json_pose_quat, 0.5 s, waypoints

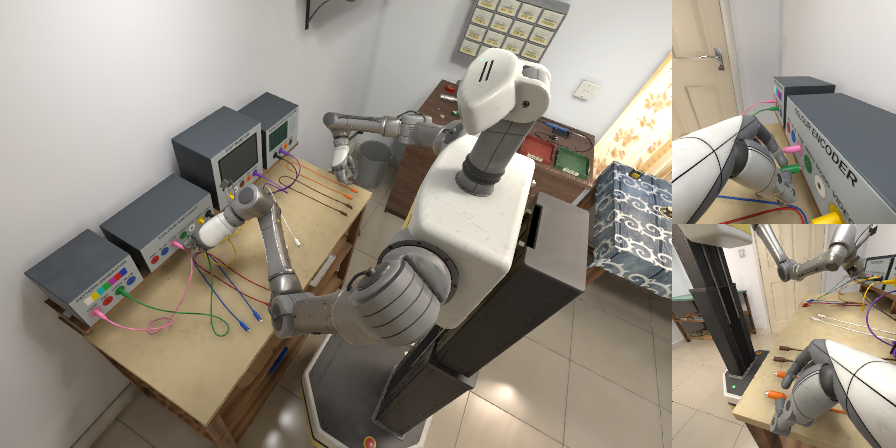R 432 -480 786, -63 -1 -78, 0 100 -2, 6, tips 17 34 122, 19 67 124, 7 46 80, -11 44 71. L 672 131 877, 60 8 -80, 3 -100 -8, 0, tips 18 -40 122, 19 -62 124, 7 -49 67, -11 -47 60. Base. Camera 97 532 1744, 22 -61 -76, -87 -48 13
{"right": {"position": [0.432, -0.480, 0.786], "rotation": [0.334, -0.004, -0.942, 0.007], "gripper": 0.006, "thumb": [0.017, 0.034, 0.122], "index": [0.019, 0.067, 0.124], "middle": [0.007, 0.046, 0.080], "ring": [-0.011, 0.044, 0.071]}, "left": {"position": [0.672, 0.131, 0.877], "rotation": [0.042, -0.948, -0.003, -0.314], "gripper": 0.000, "thumb": [0.018, -0.040, 0.122], "index": [0.019, -0.062, 0.124], "middle": [0.007, -0.049, 0.067], "ring": [-0.011, -0.047, 0.060]}, "base": [0.000, 0.000, 0.000]}

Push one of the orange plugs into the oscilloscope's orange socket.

{"right": {"position": [0.433, -0.478, 0.787], "rotation": [0.335, -0.004, -0.942, 0.008], "middle": [0.007, 0.047, 0.080]}, "left": {"position": [0.672, 0.134, 0.877], "thumb": [0.019, -0.045, 0.120], "index": [0.020, -0.058, 0.122], "middle": [0.007, -0.049, 0.069], "ring": [-0.011, -0.046, 0.061]}}
